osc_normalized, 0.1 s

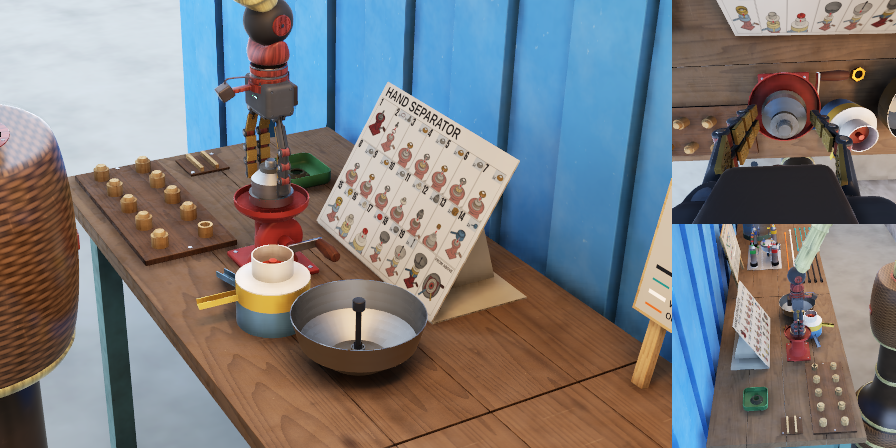R 572 99 162, -1 -1 -100, 5 -100 1, 84. Camera -122 -1538 956, 40 80 -45, 90 -44 1

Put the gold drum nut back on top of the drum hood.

[0.004, 0.000, 0.096, 0.000, 0.000, 0.000, -0.27]
